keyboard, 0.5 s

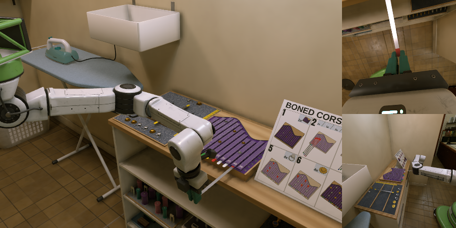R 55 711 746, 14 98 15, 72 0 -69, 10. Base. Camera 752, -1 48 88, 100 3 0

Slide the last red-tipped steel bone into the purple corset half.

> d30 w31 x10
